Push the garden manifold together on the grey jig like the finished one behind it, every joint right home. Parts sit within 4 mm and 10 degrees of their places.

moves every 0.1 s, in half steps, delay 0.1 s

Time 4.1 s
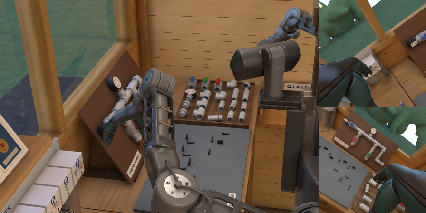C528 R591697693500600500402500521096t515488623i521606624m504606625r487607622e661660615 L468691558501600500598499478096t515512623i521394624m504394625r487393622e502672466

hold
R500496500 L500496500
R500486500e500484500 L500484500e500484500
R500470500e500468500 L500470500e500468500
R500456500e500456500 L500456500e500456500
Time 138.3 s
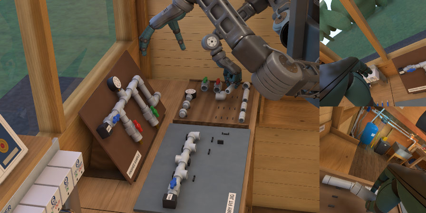C528 R567746752500600500583500444009t515530624i516564625m507545563r490542556e615652791 L497635597500600500599499512096t515512623i521394624m504394625r487393622e570634540

R468500408500540500500
R468500408500540500500
R468500406498540500500
R468500406498538500500
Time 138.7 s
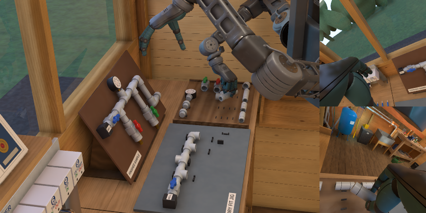C528 R560746730500600500562500422009t515530624i516564625m507545563r490542556e608659791 L497635597500600500599499512096t515512623i521394624m504394625r487393622e570634540

R468500408500538500500
R468500408500540502500
R468500408498540502500
R468500408498540500500
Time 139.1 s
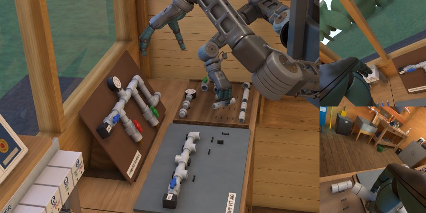C528 R554746711500600500538500407009t515530624i516564625m507545563r490542556e600666789 L497635597500600500599499512096t515512623i521394624m504394625r487393622e570634540

R468498406500540500500
R468498406500540500500
R468502408498538500500
R469508410498540500500e444546471
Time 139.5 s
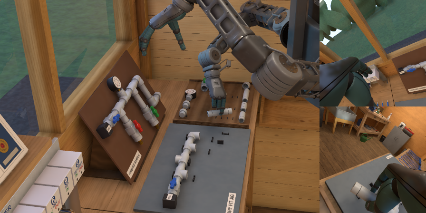C528 R548745694501600500514500401009t515530624i516564625m507545563r490542556e593674787 L497635597500600500599499512096t515512623i521394624m504394625r487393622e570634540

R471518412500540502500e442546467
R476528427500534502500
R483540447500528500500
R490544473500520500500
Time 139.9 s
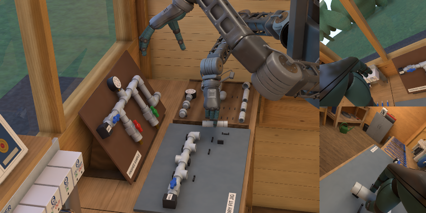C528 R542750675501600500486500401009t515530624i516564625m507545563r490542556e580686779 L497635597500600500599499512096t515512623i521394624m504394625r487393622e570635540

R495538486
R500524496
R500510500
hold
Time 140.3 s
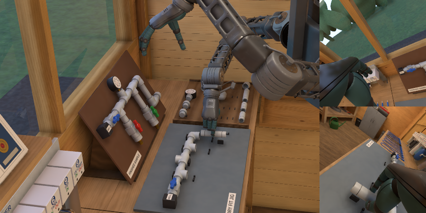C528 R541756672501600500479500402009t515530624i516564625m507545563r490542556e579689777 L497635597500600500599499512096t515512623i521394624m504394625r487393622e570635540

hold
hold
hold
R500504506500502500500
R499508514
